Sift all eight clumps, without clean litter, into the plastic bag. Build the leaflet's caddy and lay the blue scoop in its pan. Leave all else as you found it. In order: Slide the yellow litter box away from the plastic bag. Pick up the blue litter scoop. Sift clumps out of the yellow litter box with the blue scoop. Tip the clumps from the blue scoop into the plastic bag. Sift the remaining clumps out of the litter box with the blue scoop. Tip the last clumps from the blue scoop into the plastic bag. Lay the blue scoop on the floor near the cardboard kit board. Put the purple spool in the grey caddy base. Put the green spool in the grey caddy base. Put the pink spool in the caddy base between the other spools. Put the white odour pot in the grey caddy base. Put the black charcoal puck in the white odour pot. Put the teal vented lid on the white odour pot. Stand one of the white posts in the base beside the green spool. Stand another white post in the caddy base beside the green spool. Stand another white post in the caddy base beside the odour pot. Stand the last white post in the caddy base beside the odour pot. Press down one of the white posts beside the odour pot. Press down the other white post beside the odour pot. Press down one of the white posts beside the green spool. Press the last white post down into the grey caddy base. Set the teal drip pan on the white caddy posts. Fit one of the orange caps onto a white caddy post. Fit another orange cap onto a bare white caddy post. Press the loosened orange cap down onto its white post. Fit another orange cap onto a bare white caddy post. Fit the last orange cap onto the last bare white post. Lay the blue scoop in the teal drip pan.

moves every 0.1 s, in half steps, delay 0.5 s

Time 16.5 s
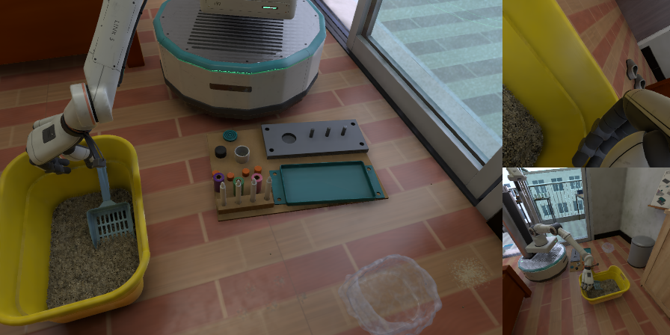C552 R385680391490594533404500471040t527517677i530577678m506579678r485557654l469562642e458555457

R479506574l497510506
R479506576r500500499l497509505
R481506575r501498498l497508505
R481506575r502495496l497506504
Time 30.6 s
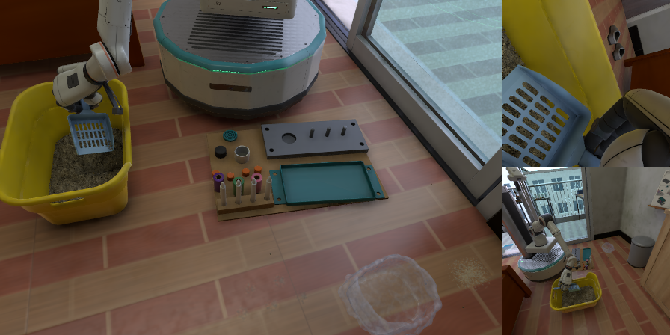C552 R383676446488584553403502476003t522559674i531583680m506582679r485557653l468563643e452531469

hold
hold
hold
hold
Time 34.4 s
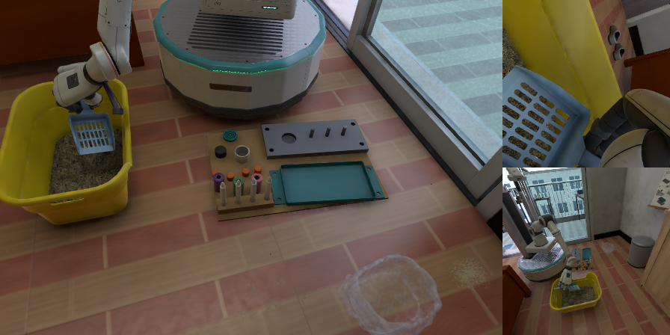C552 R383676446488584553403502476002t522559674i531583680m506582679r485557653l469563643e452531469

hold
hold
hold
hold
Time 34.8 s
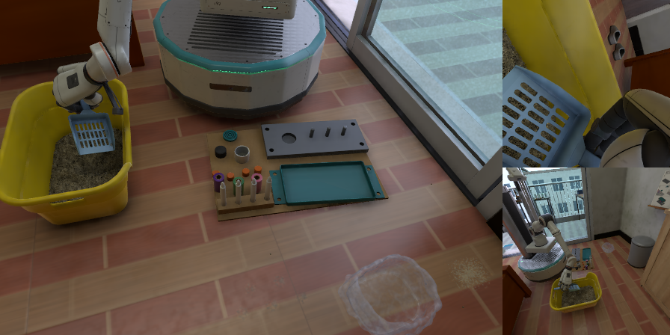C552 R383676446488584553403502476002t522559674i531583680m506582679r485557653l469563643e452531469

hold
hold
hold
hold
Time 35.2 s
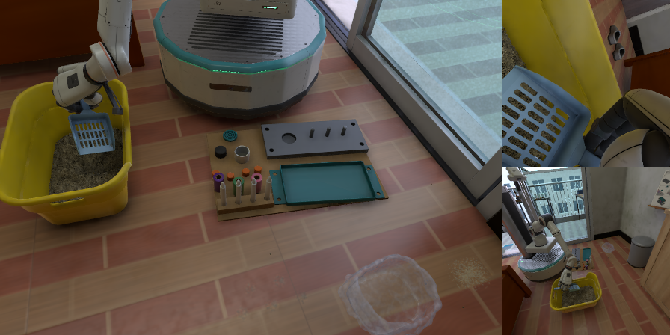C552 R383676446488584553403502476002t522559674i531583680m506582679r485557653l469563643e452531469

hold
hold
hold
hold
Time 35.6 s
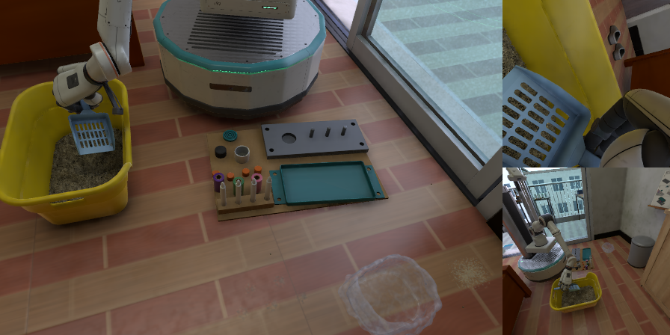C552 R383676446488584553403502476002t522559674i531583680m506582679r485557653l469563643e452531469

hold
hold
hold
hold
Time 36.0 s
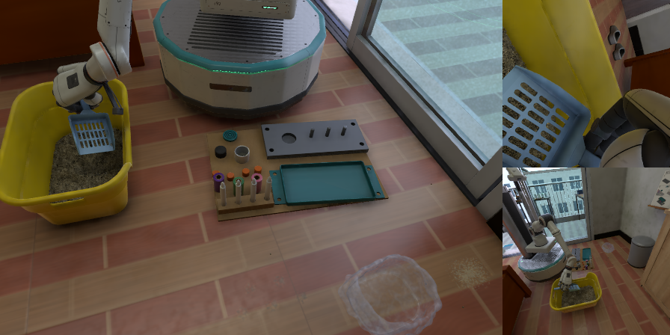C552 R383676446488584553403502476002t522559674i531583680m506582679r485557653l469563643e452531469

hold
hold
hold
hold
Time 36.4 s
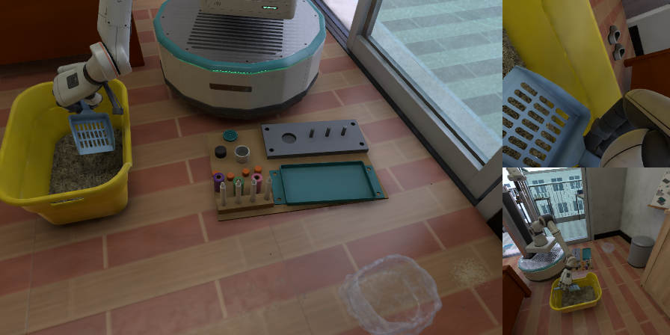C552 R383676446488584553403502476002t522559674i531583680m506582679r485557653l469563643e452531469

hold
hold
hold
hold
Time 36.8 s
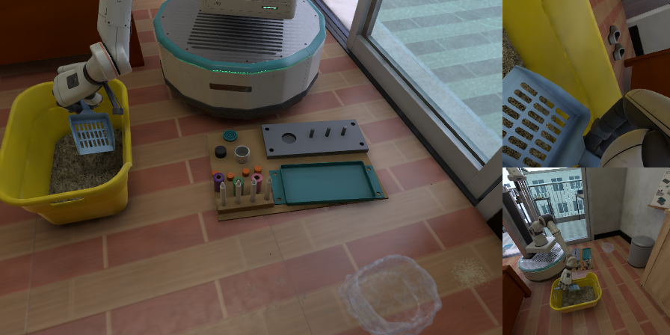C552 R383676446488584553403502476002t522559674i531583680m506582679r485557653l469563643e452531469

hold
hold
hold
hold
